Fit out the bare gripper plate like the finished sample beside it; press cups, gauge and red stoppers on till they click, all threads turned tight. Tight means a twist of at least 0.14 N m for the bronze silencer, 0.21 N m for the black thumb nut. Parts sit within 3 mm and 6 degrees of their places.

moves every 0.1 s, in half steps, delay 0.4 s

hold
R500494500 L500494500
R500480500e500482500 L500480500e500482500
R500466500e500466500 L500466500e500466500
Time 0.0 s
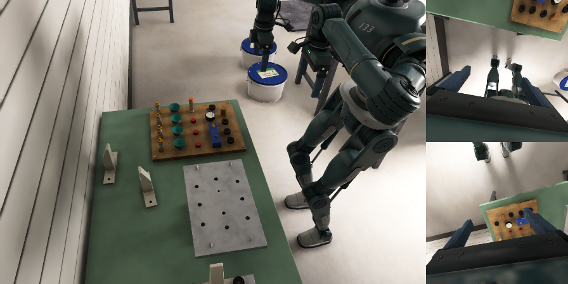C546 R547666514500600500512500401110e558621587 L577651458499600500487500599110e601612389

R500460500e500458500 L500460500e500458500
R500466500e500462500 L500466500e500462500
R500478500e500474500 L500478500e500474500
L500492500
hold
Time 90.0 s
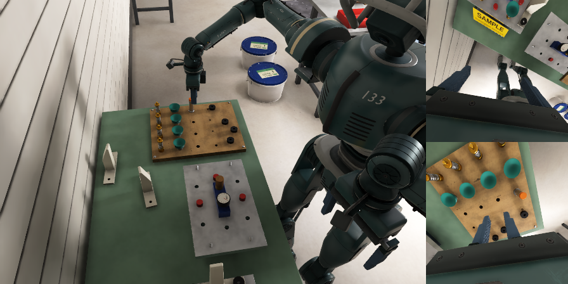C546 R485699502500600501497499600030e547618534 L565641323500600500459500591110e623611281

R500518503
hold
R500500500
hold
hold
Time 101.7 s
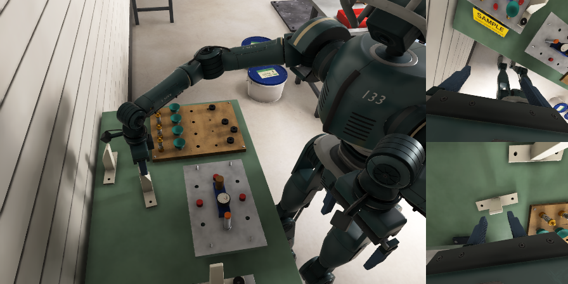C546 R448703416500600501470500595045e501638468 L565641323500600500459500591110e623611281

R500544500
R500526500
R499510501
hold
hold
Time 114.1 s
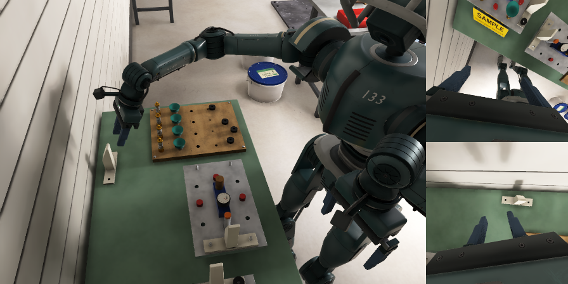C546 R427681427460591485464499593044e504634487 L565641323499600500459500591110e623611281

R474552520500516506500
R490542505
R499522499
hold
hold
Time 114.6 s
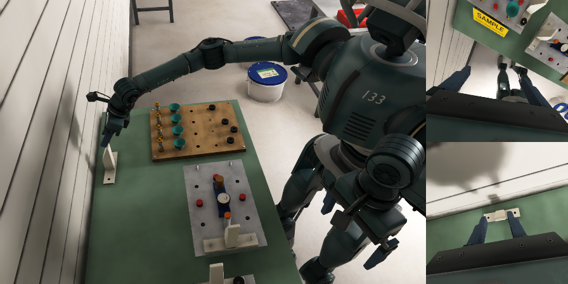C546 R413698440451587495489499599044e503640481 L565641323500600500459500591110e623611281

hold
hold
R501520499
R501544499
R501560499
R501564499
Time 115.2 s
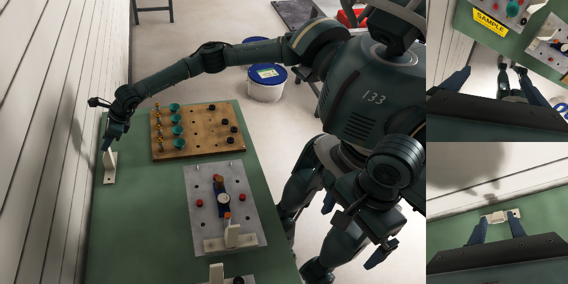C546 R412701440451587495489499599044e503641481 L565641323500600500459500591110e623611281

R500558500
R500548500
R500528500
R500510500
hold
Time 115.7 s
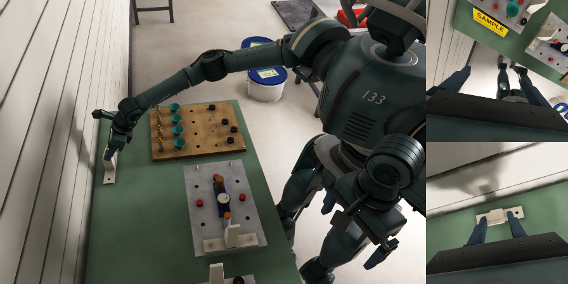C546 R413714440451587495489499599044e504646477 L565641323500600500459500591110e623611281

hold
R500500500500500500477
hold
hold
hold
hold
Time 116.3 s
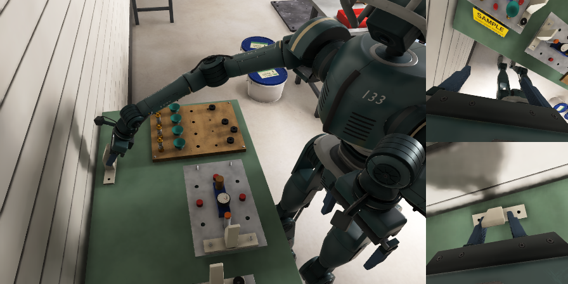C546 R413719440451587495489499599044e505649473 L565641323500600500459500591110e623611281

hold
R510474498500496500500
R522450496500488500500
R538442494499478499500
R552448490499468499500
R560452487500464500500
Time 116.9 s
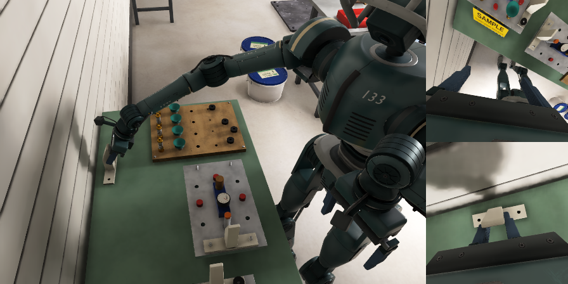C546 R413719440451587495488499599030e505648476 L565641323500600500459500591110e623611281

R565456488500462500500
R566458487499462499500
R567462488499464499500
R569462487500462500500
R569462487500462500500
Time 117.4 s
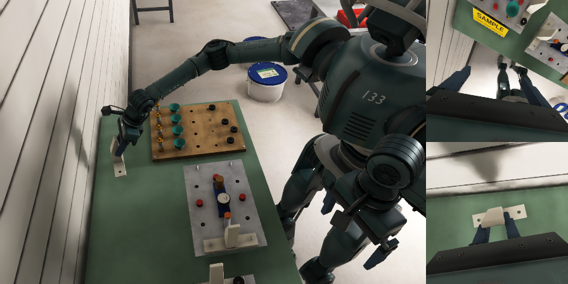C546 R426705437454587482463499593030e509642495 L565641323500600500459500591110e623611281

R572464486499462499500
R573468488499462499500
R573470488499462499500
R576472488500462500500
R574474489500462500500
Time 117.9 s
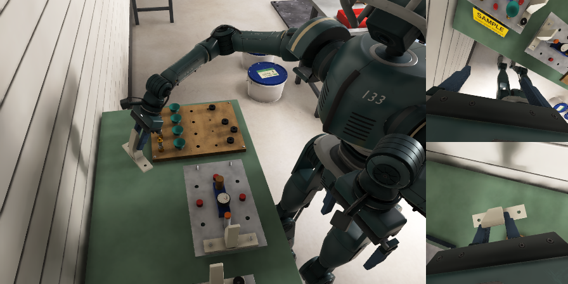C546 R444694434463587467433499574030e515637508 L565641323500600500459500591110e623611281

R576476488499462499500
R576480488499464499500
R577484489501464499500
R579486490501462499500
R579488490499462499500
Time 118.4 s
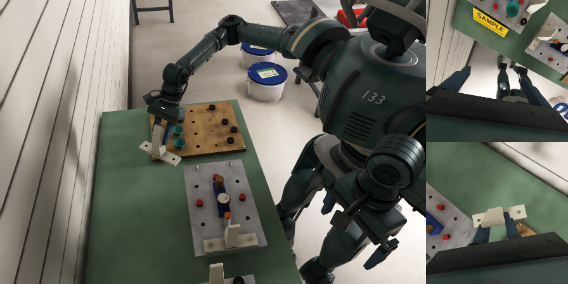C546 R465687430477587456411500546030e521633516 L565641323500600500459500591110e623611281

R579490490499462499500
R579492490500462500500
R579496490500464500500
R575502492500466500500
R551516495501478499500
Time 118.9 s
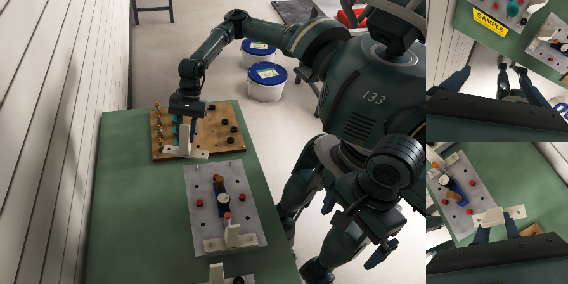C546 R484683427492587451401500516030e525631519 L565641323500600500459500591110e623611281

R522526496500492497500e497500497
R507518498499498499500
R500504500
hold
hold
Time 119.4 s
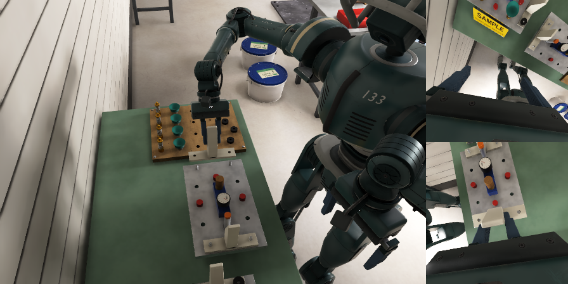C546 R504685425508587452401501485030e526631521 L565641323500600500459500591110e623611281

R500500500
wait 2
R499510501
R497520503
R499522501499498501500
R500522500
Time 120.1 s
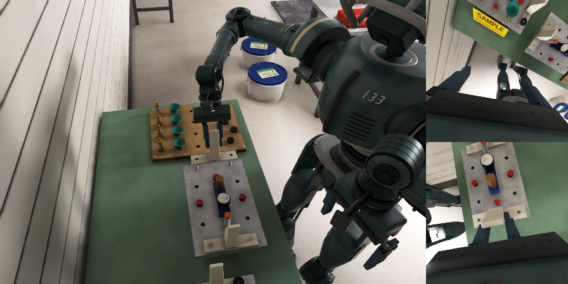C546 R504686424508587451401501484030e526631521 L565641323500600500459500591110e623611281

R500520500
R500520500
R499520501
R499520501
R500518500
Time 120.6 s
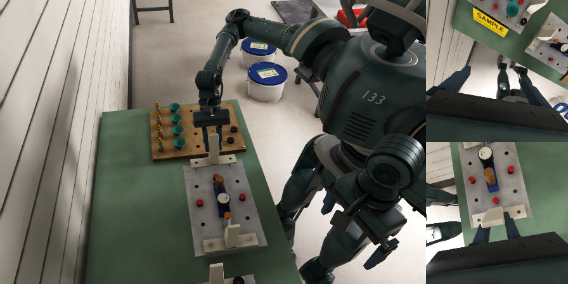C546 R504692425508587451401500483030e526632521 L565641323500600500459500591110e623611281

R500518500
hold
R500504500
hold
hold
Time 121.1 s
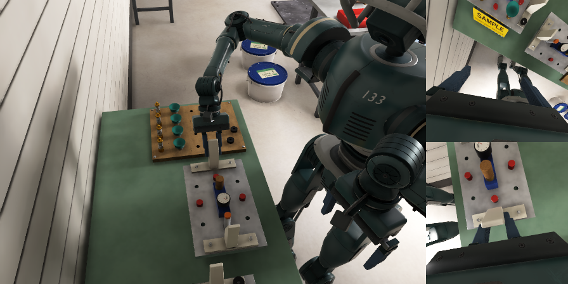C546 R504698425508587451401500483030e526634520 L565641323500600500459500591110e623611281

R500504500500502500514
hold
R500504500500500500500
hold
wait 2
R500472500
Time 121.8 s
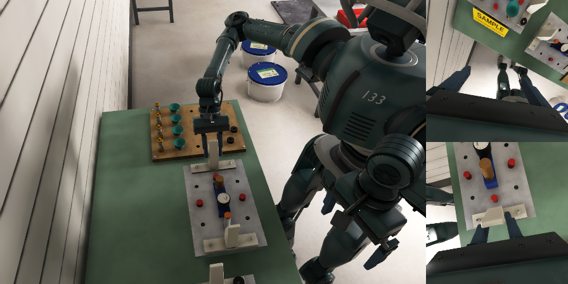C546 R504698425508587451401500484044e526634520 L565641323500600500459500591110e623611281

R500440500
R501414501
R502402504503500500500
R503396511507496501500
R508406524514492502494
R521450551519488503500
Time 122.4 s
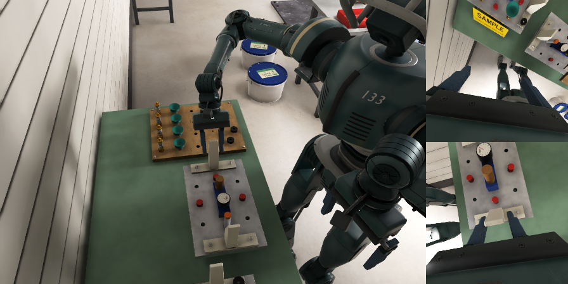C546 R504689425508587451401500484044e527631521 L565641323500600500459500591110e623611281

R533502580519488503500
R534544587519488503500
R534566585520488505500
R531574579520488505500
R531576576519488506500
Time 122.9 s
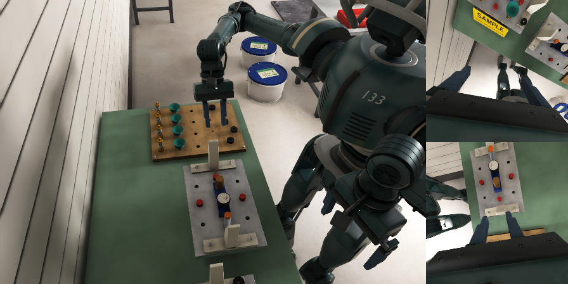C546 R506668431509591460402500479038e528626523 L565641323500600500459500591110e623611281

R529580575519488506500
R526584569520488507500
R521590557520488507500
R515594546517490508500
R509596532517490508500
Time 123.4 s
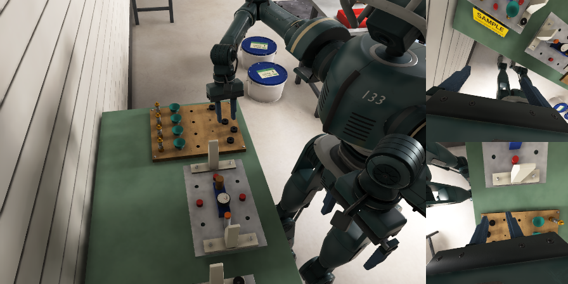C546 R517687456507598479406500467038e546618534 L565641323500600500459500591110e623611281

R505588518515490508500
R502568510509494505500
R500546503
R500524500501500501500
hold
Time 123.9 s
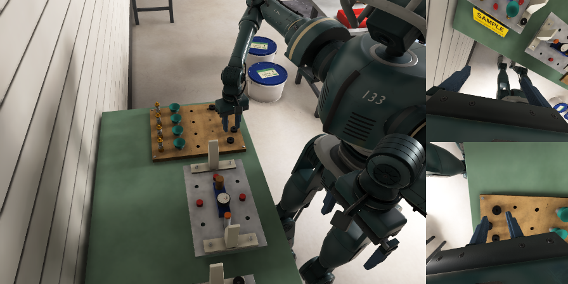C546 R521713469502600497410501456038e542623532 L565641323500600500459500591110e623611281

hold
hold
hold
R499514499
R497528500501498501500
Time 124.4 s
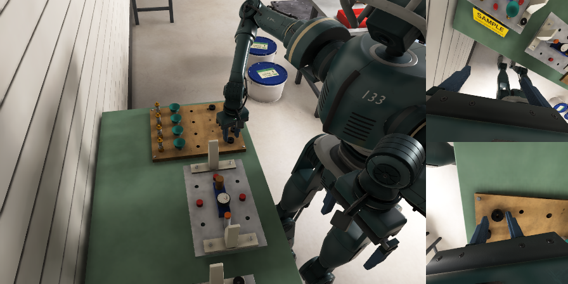C546 R522722470500600500411500455038e539627530 L565641323500600500459500591110e623611281

R499522501
R500508500
hold
hold
R499500501500500500481
hold
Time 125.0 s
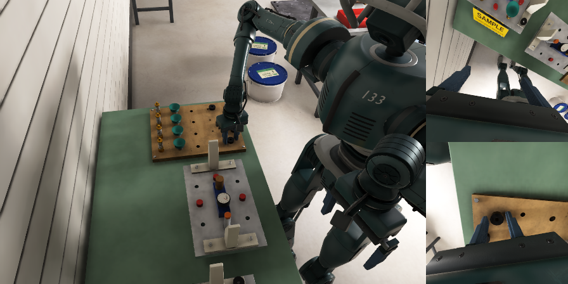C546 R521726470500600501411500454038e538629529 L565641323500600500459500591110e623611281

R500500500
hold
hold
hold
R500472497500496500500
